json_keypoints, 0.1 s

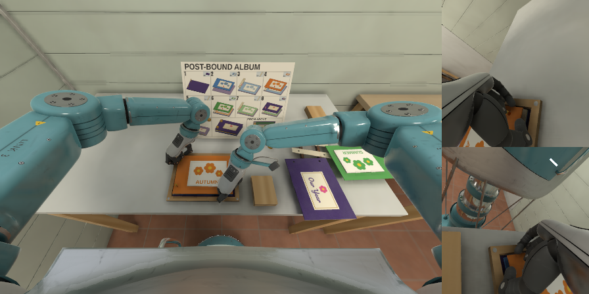R 311 -28 851, 1 -2 -100, -70 71 -2, 16, tips 17 23 106, 18 65 108, 6 44 68. L 442 156 855, 2 -3 -100, 70 -71 3, 16, tips 17 -24 106, 17 -66 108, 6 -44 67. Base. Head 0 54. Camera 138 0 1362, 58 0 -81, 0 -100 0
{"right": {"points": [309.6, -25.8, 971.0, 323.3, -41.2, 851.4, 298.0, -15.4, 850.7], "thumb": [16.8, 23.2, 106.3], "index": [18.3, 65.0, 108.1], "middle": [6.5, 43.6, 67.8]}, "left": {"points": [440.1, 159.8, 974.7, 454.5, 143.3, 855.4, 429.5, 168.8, 854.2], "thumb": [17.3, -24.3, 106.2], "index": [17.3, -66.4, 107.6], "middle": [6.3, -43.8, 66.7]}, "base": [0.0, 0.0, 0.000], "head": [0.001, 0.948]}

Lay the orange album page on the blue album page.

{"right": {"points": [310.3, -25.0, 971.7, 323.6, -39.8, 852.2, 299.7, -15.5, 851.4], "thumb": [16.1, 25.1, 105.4], "index": [17.4, 63.9, 107.0], "middle": [6.5, 43.6, 68.5]}, "left": {"points": [438.1, 158.1, 973.8, 451.8, 142.8, 854.4, 428.5, 166.5, 853.3], "thumb": [16.5, -25.5, 105.4], "index": [17.3, -63.5, 106.6], "middle": [6.3, -43.8, 66.9]}, "base": [-0.1, 0.1, 0.000]}
